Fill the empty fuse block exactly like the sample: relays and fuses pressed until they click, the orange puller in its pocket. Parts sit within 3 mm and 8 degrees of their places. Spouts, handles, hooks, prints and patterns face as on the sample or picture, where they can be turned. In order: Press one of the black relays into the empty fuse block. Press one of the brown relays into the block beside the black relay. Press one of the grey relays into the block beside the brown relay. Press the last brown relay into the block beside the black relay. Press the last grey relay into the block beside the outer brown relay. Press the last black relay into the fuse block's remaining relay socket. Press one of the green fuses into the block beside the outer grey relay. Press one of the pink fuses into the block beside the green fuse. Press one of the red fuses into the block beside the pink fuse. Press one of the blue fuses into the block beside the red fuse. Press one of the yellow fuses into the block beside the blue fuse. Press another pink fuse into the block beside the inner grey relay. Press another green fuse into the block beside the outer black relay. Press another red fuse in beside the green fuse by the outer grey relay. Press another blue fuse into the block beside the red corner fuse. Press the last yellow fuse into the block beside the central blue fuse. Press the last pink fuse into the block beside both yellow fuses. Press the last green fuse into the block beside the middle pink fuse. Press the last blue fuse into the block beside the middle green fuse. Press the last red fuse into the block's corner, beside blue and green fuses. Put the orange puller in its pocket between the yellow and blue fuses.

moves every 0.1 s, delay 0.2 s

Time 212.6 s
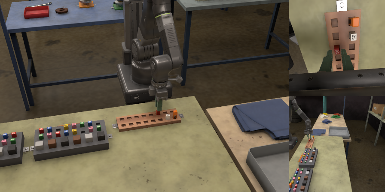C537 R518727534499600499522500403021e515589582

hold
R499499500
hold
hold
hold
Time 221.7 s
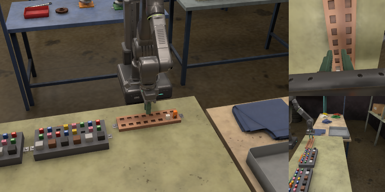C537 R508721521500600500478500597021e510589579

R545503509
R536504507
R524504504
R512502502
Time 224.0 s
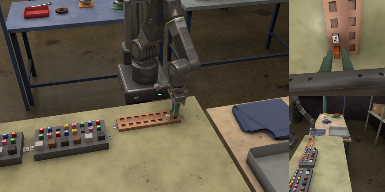C537 R536729527500600500477500597021e525593576

R500500501
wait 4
R499498501
R499493501
R498484500
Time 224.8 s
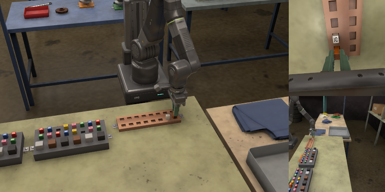C537 R536729527500600500477500597012e525593576

R496475500
R488470498
R479469496
R466475494
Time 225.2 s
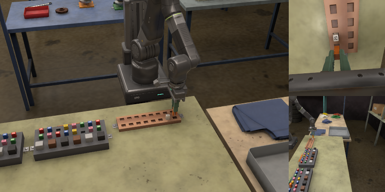C537 R535721527500600500478500597012e522590581

R455483492
R448491489
R445497489
R444500489
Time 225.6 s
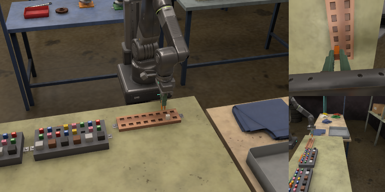C537 R519712524500600500477500597012e513587588

R444501489
R444501489
R445500489
R445500489
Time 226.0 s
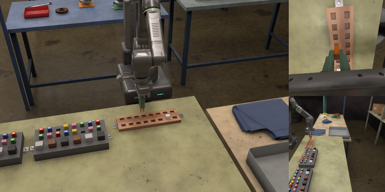C537 R496712518500600500478500597012e506588584

R445500489
R444501489
R444501489
R445500489
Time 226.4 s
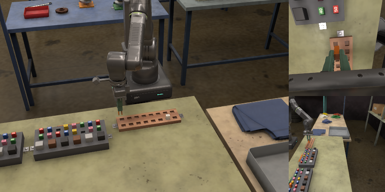C537 R472712514500600500478500597012e498590578

R445500489
R445500489
R445500489
R446500490
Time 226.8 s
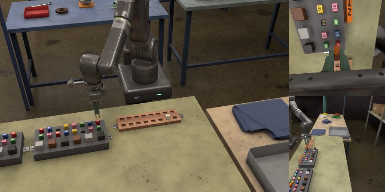C537 R448712509500600500477500597012e488594570

R446500490
R448500490
R452502491
R463507493
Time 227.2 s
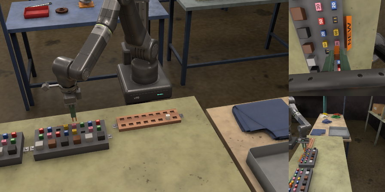C537 R421712503500600500477500597012e472602561

R475513496
R487516498
R495515499
R499511501
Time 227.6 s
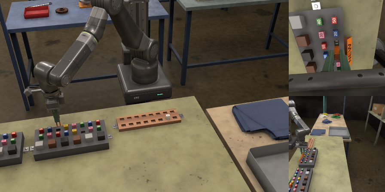C537 R409716501500600500477500597012e465607557

R500506501499500500500
hold
hold
hold
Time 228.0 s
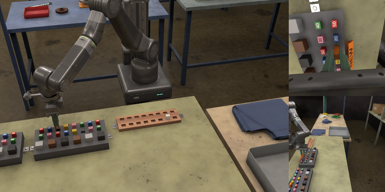C537 R408721500500600499477501597012e463610555

hold
R502499501
R503498502
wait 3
R500500501
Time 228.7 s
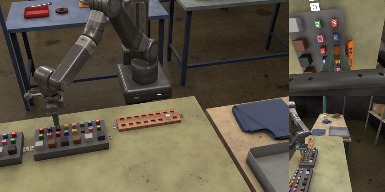C537 R409720500500600499477501597012e464609555

R500502501
R500504501
R500506501
R501508501
R501508501
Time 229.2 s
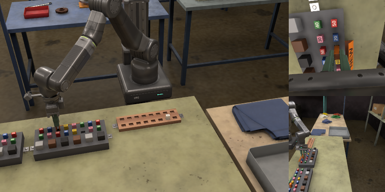C537 R409722500500600499477501597012e463610554

R501505501
R501502501
hold
hold
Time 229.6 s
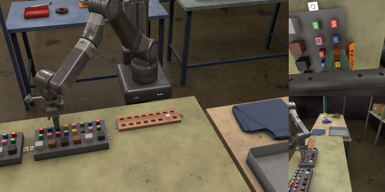C537 R409724500500600499477501597012e462611553

R501502501500500500510
R501502501500500500509
hold
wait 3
R501497502
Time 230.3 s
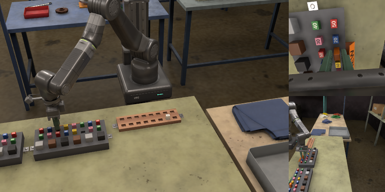C537 R409725500500600499477501597021e462611553

R501494501
R501486501
R503476501
R508467501500500500540
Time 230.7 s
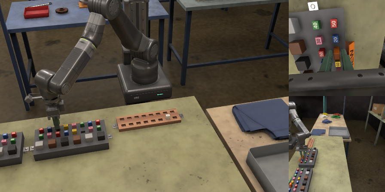C537 R409724500500600499477501597021e463611554

R514462500500500500540
R522460499500500500540
R529459499500500500540
R533459499500500500540
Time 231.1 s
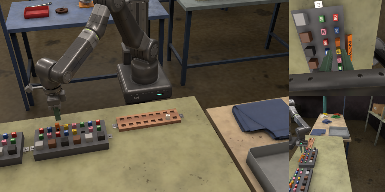C537 R413710500500600499478501597021e467605558

R535460499500500500527
R535461499
R535461499
R531466499
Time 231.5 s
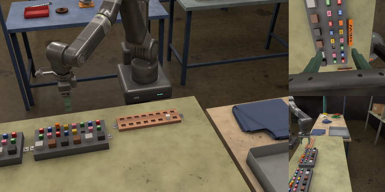C537 R429690499499600499478501597070e480596569

R525475500
R517486500
R510494500
R505498501
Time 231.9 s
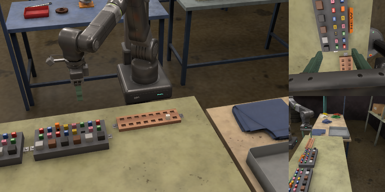C537 R439679499499600499478501597070e486592574

hold
hold
hold
hold
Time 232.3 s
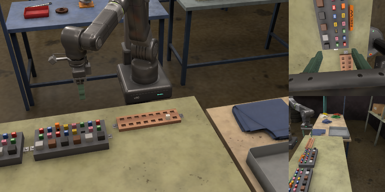C537 R441679499499600499478501597070e487592575

hold
hold
hold
hold
